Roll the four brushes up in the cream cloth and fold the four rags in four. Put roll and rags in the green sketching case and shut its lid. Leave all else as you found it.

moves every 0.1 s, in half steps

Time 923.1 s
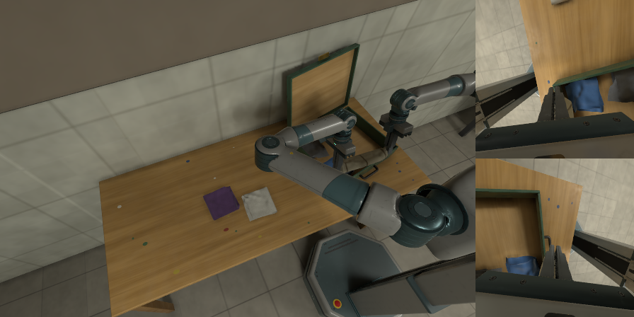C558 R667745410511595471532469410005e743676444 L603745387511595471467531589004e523672365

B500498500
B500498500
hold
hold
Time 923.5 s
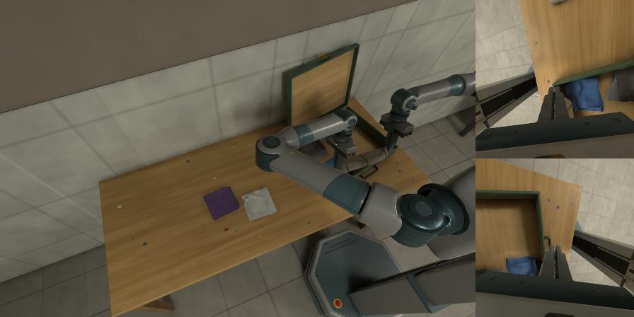C558 R668745411511595471532469410005e744676444 L604745388511595471467531589004e524672365

hold
B501499500
B501498500
B500497500
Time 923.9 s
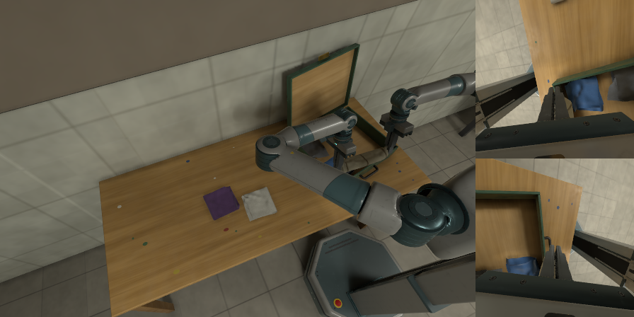C558 R668745411511595471532469410005e744676444 L604745388511595471467531589004e524672365

B500496500
B501495500
B501496500
B501497500
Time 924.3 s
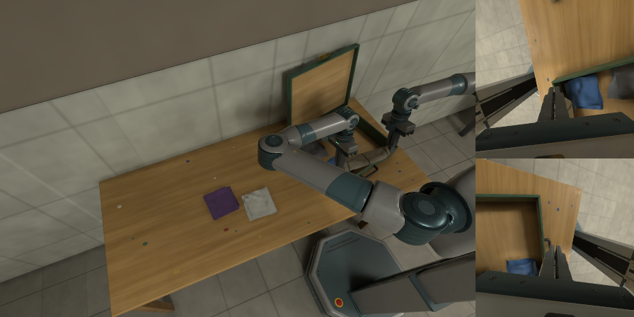C558 R670745412511595471532469410005e746676445 L606745389510595471467531589004e526672366

hold
B500499500
hold
hold
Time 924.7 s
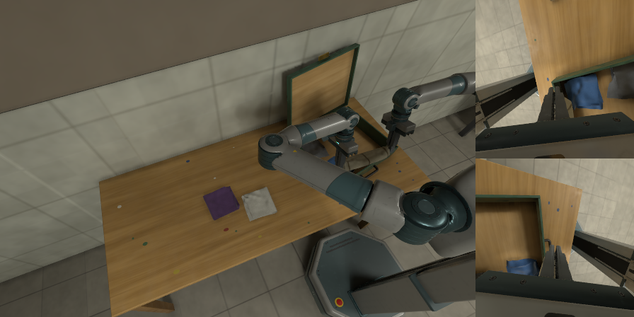C558 R670745412511595471532469410005e746676445 L606745389511595471467531589004e526672366

hold
hold
R503500499500506500500 L499500513500506500500
R507500499500512500500 L500500530500514500500
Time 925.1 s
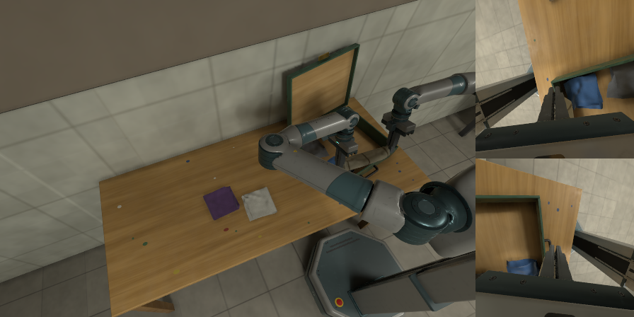C558 R670745412510595471530469410005e746676445 L606745390510595471469531590004e526672367

R512502500500522500500 L498500549499522502500
R513502501499526502500 L498502563499528502500
R513502501499530502500 L500502571501532503500
R512502500501532503500 L501502573502532501500
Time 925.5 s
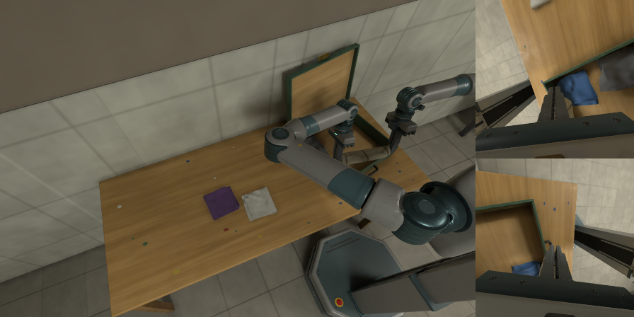C558 R672746413505595469517469407005e752677444 L606746401505595469483532593004e532672373

R510502499500532500500 L502502576502532501500
R508504498500532500500 L502502576502532501500
R504504500500532500500 L504502575501534503500
R504502500500534500500 L504502575503534504500
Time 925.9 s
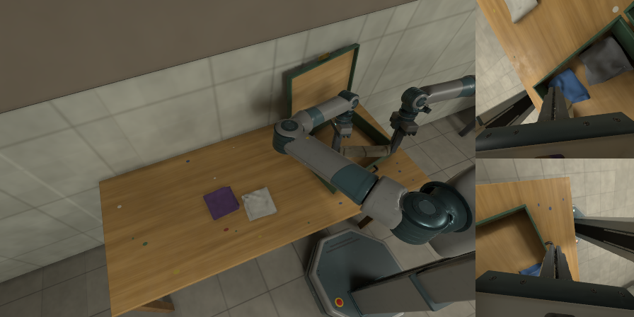C558 R673747413500595469499469405005e757677442 L606746414498595468501532595004e540671381

R502502501500534500500 L509502576503534504500e560492549
R502502501500532500500 L509502576504532502500e561492547
R498502499500532500500 L511504575502532501500e564492546
R496502500500532500500 L511504575502532501500
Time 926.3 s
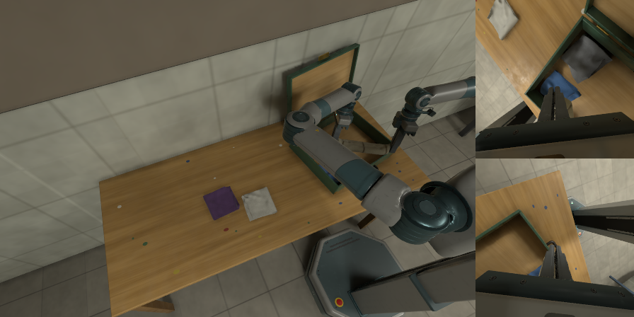C558 R673747413494595470482469407005e761678440 L607747426491595469518532593004e550670389

R495502502500534500500 L514502574502534501500
R493502501500534500500 L516500575504534502500
R490502501502532501500 L517502573504534502500
R490502501502532501500 L519502574504534502500
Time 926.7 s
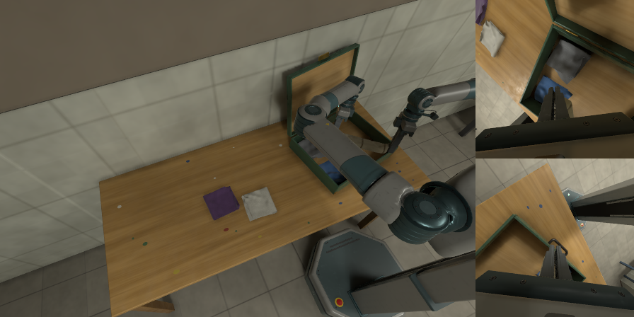C558 R672748414489595471464469412005e764679439 L610748439485595472535531588004e561669396

R487502502502532501500 L520502572504534502500
R486502504500534500500 L521502573502534501500
R484502505500534500500e504502497 L524502573502534501500
R481502506499534502500e499502497 L527504572504534502500
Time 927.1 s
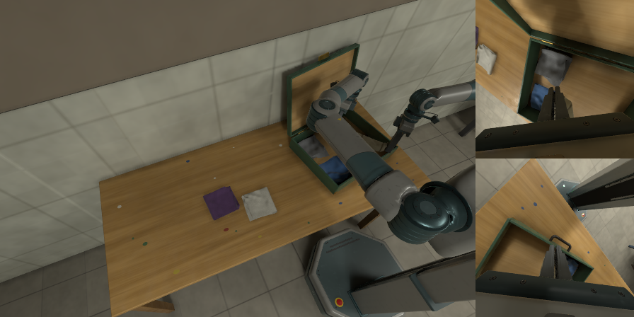C558 R670749415483595474448469420005e766680438 L614748452480595475552532580004e573669402

R480502507499534502500 L528504570504534502500
R477502508500534500500 L530502571504534502500
R476502510500536500500 L530502569504536502500
R475502512502536501500 L533502568504536502500
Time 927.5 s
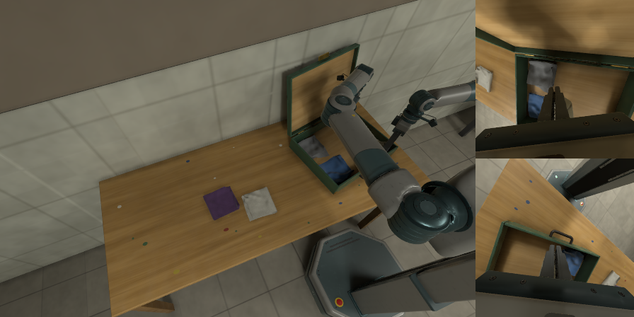C558 R667749417478595478433469432005e766681438 L619749464474595481566532568004e588669406

R472502514502536501500 L536504568504536502500
R472504514502534501500 L537504566504536500500
R474510513500532500500 L534510559504534500500
R480520512500526500500 L527518547505528503500
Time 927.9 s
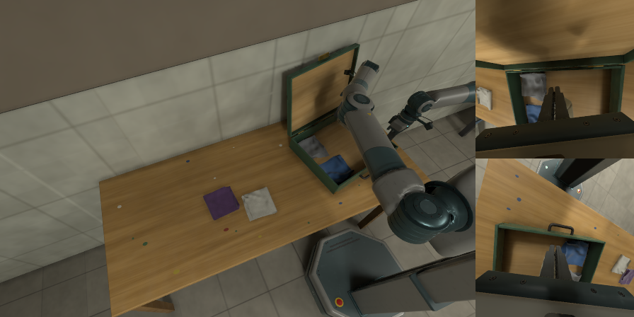C558 R663751419474595483422469446004e764682438 L625750475471595487578531554004e604671408

R484536507500518500500 L518536530505518503500
R492550502 L508550514507510504500
R498558499 L503560504
R500562500 L501562498508502502500
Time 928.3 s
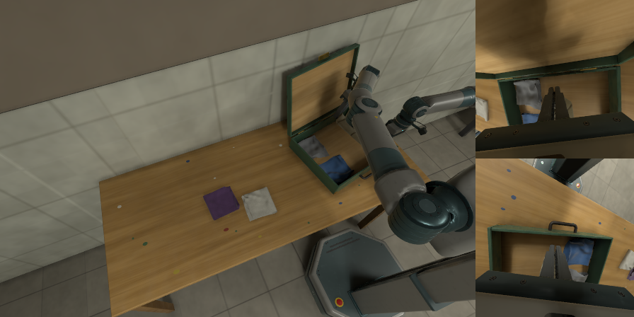C558 R661759420473595484419469451004e763687437 L626759479468595492580531550004e613675408

R501560498e498528492 L500562496
R499558497e497526494 L498558495505502503500
R497554496 L497552494
R497550496 L497546494504500502500
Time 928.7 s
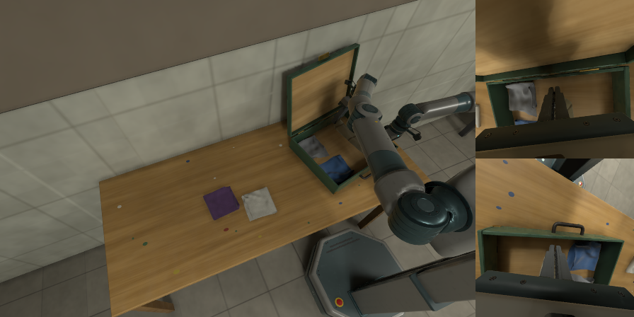C558 R661769420473595484419469451004e763692436 L626769479467594494580531551004e616682406

R497542496 L497540494504500502500
R497532496 L497530494
R496520495 L498520492
R497508496
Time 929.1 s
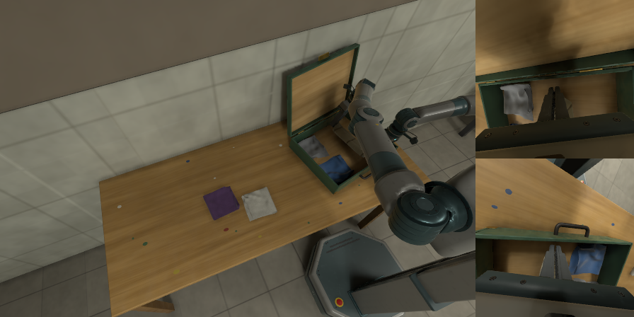C558 R661774420473595484419469451004e762695435 L626774478466594495580531551004e618686405

hold
hold
hold
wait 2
L496494491e497494501
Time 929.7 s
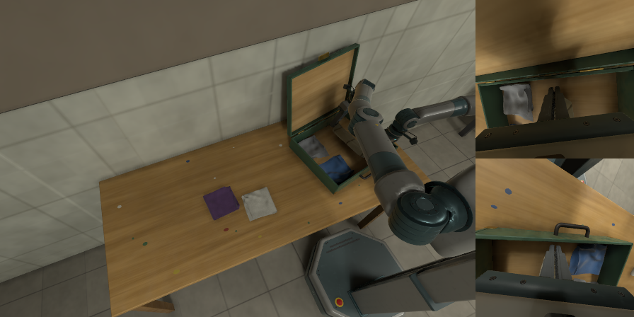C558 R661775420473595484419469451004e762696435 L626775478466594495580531551004e618686405

R496496498 Le495492502
L496494491
hold
hold
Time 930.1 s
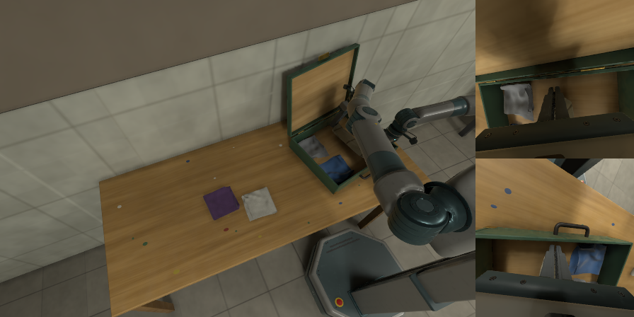C558 R661774420473595484419469451004e762696435 L626774478466594495580531551004e616685406

R499498497
hold
R499500497 L497498494
R497506496 L497504494
R496512495 L495512493
R494520494 L493520492
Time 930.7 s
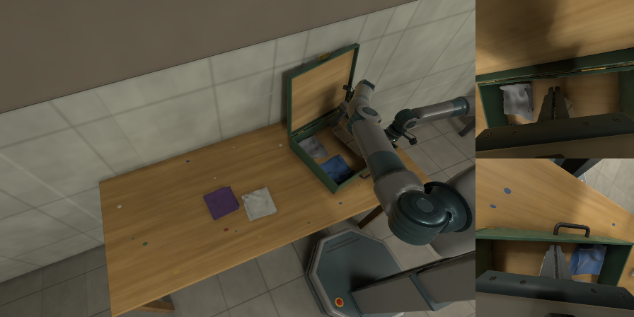C558 R661775420473595484419469451004e762696435 L626775478467594495580531551004e616685406

R492526493 L491524491
R490526492501500498500 L490524490503502499500
R487524491504500497500 L486520488504502497500
R483518489505500496500 L481516485505500496500
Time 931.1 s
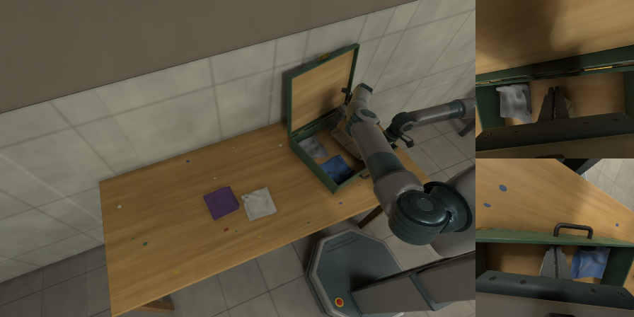C558 R659780419474595484419470451004e760699435 L624780477467594496581531551004e614688405

R478514486503500495500 L477514483505500496500
R478512486503500495500 L477512483506500494500
R478512486504500493500 L479510484506500494500
R480510487506500494500 L481508485505500491500
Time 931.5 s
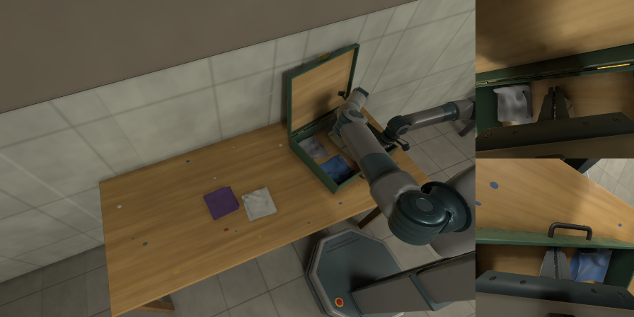C558 R656782417477596486418473450004e754702435 L621782475469595499581527552004e603688405

R483508489507500492500 L483506486505500491500
R483504489508500490500 L483504486505502491500
R485504490506500489500e456498510 L484504487506502489500
R483504489506500489500 L484504487506502489500
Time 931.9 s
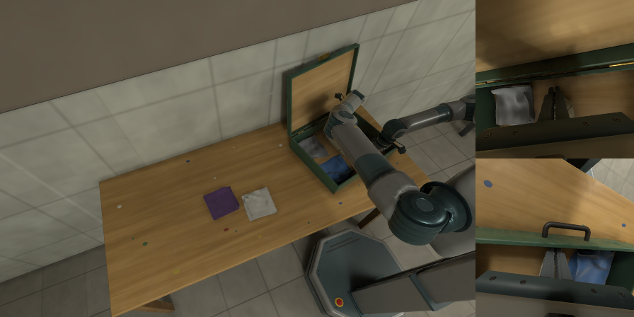C558 R653784416482598489417479449004e748703437 L618783473474596502583521552004e594687404

R485504490506500489500 L486504488506500489500
R487502491506500489500 L488502489506500489500
R490502492 L491500491
R494500494503500495500 L492500493503500495500
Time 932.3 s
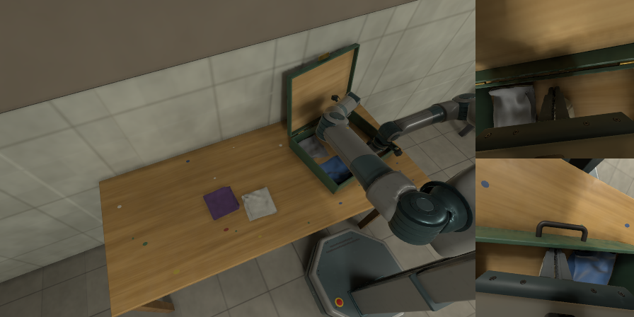C558 R651785414487599492416485449004e741703438 L616784472479598505584515552004e586687402

hold
hold
hold
hold
hold
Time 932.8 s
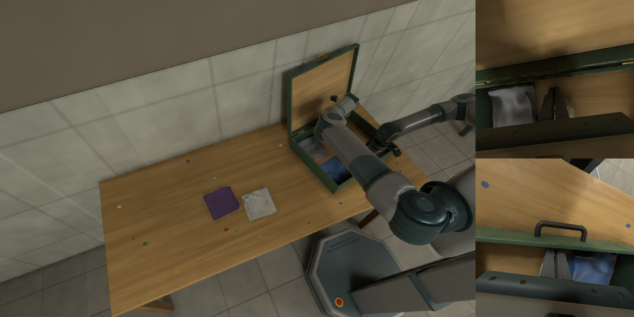C558 R651785414488599493415486449004e740703438 L616784472480598506584514552004e584687402

L498500499
hold
hold
hold
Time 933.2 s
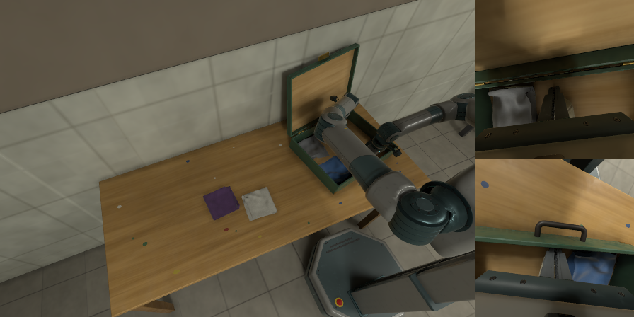C558 R651785414488599493415486449004e740703438 L616785472480598506584514552004e585687402

R499498497500500500510 L499498497500500500510
R499498497501500498504 L499498497501500498505
R499498497501500498504 L501498498501500498505
R499498497502500496500 L499496497504500497500
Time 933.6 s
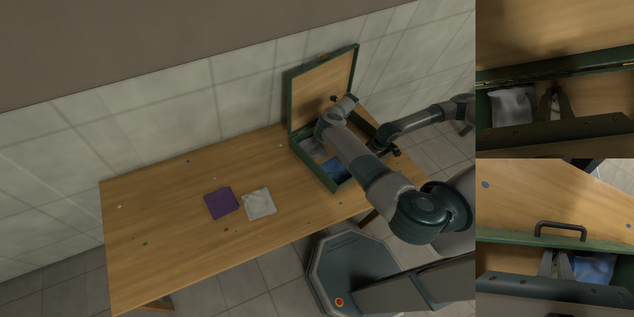C558 R651785414489599493415487449019e740703438 L616785472481598506584513552019e584687402

R498498499504500497519 L499496497504500497514
R498498499505500496500 L498496499503500495500
R501498498503500495512 L501498498503502495512
R501496498503500495500 L501498498503502495500
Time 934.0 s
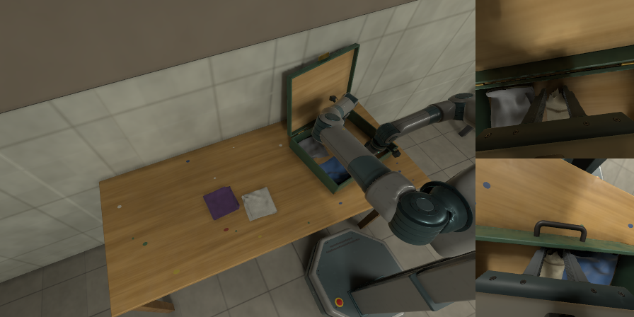C558 R651785414491599495415490448043e738703438 L616784472483598508585510552042e582687401

R501496498503500495506 L501496498503502495506
R499490497503500495500 L499490497503500495500
R499482497504500493500 L499480497504500493500
R499470497504500493500 L499468497504500493500
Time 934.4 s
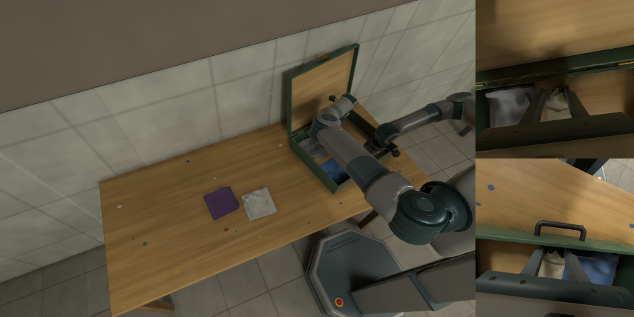C558 R651783414494600496415493448049e736702439 L616783472486599510585507552048e579686400

R499460497504500493500 L499460497502500492500
R499454497504500493500 L499454497502500492500
R499452497504500493500 L499452497501500494500
R499450497 L499448497501500494500
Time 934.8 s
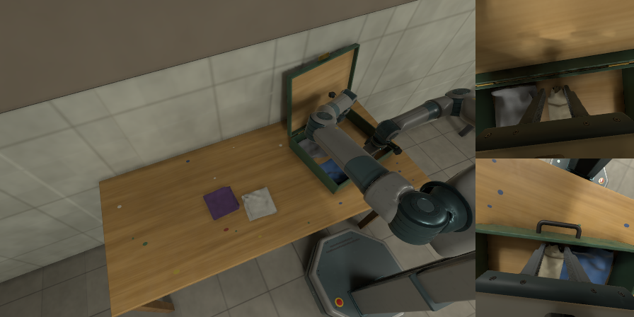C558 R651776414498600499414498448049e733699441 L616776472490599511585503552048e574683400

R499444497503500495500 L500444496501500494500
R498434495 L499434493
R499424493e485454519 L499422493497500496500e484454500
R499416490 L499414490e485450503
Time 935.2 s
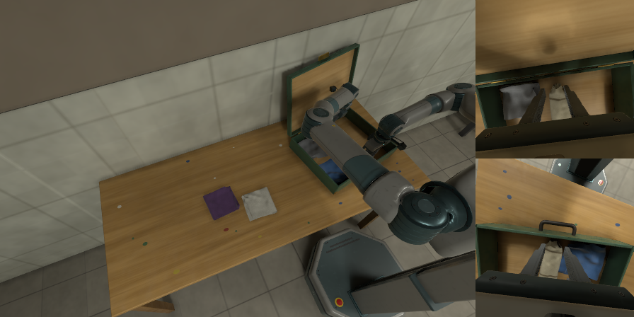C558 R651765414500600500414499448049e730694443 L616765471493599511585500552048e570677399

R500414488501500498500 L499414490495500497500e487450502
R500422488 L499422490
R500436491 L498436492496500498500
R499460493 L499458493
